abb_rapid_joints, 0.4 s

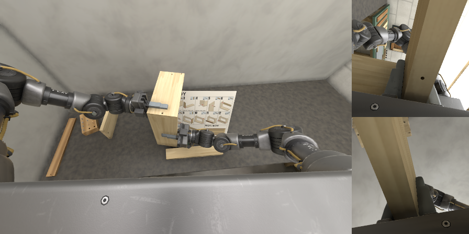R joints 40 30 -101 96 19 18 42, 395 46 167, 18 98 1, -98 18 0, 18. L joints 85 36 -134 109 34 32 -21, 421 31 339, -17 -98 0, 0 0 100, 19. Torso joints 862. Base. Camera 117 -3 763, 53 -2 -85, -3 -100 0
T_ROB_R: MoveAbsJ [40.4,30.2,-101.3,96.5,19.2,17.5,42.2], vmax, fine, tool0;
T_ROB_R: g_MoveTo 17.8;
T_ROB_L: MoveAbsJ [85.1,36.4,-134.5,108.7,33.8,31.6,-20.7], vmax, fine, tool0;
T_ROB_L: g_MoveTo 19.0;
Set_torso [862.1];
Set_base [0.0,0.0,0.0];

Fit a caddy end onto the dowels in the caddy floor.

T_ROB_R: MoveAbsJ [40.5,30.1,-101.4,96.4,18.9,17.5,42.3], vmax, fine, tool0;
T_ROB_R: g_MoveTo 0.2;
T_ROB_L: MoveAbsJ [84.4,37.2,-133.2,108.7,32.6,32.2,-21.4], vmax, fine, tool0;
T_ROB_L: g_MoveTo 41.8;
